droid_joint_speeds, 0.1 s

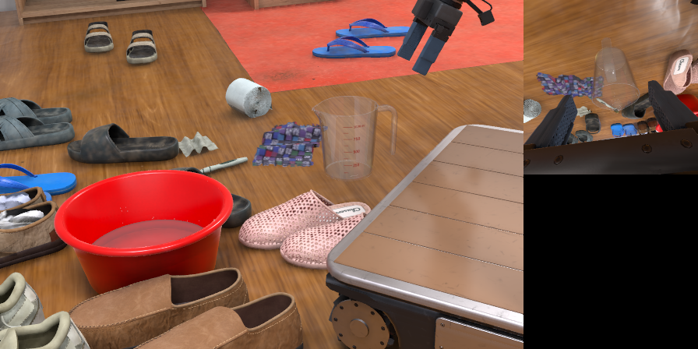R joints 75 5 0 79 26 -94 -114, 497 -341 230, 37 29 -88, -63 78 0, 94. Torso joints 28. Camera -28 1005 657, 50 -75 -42, -84 -53 -5

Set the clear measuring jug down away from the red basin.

done
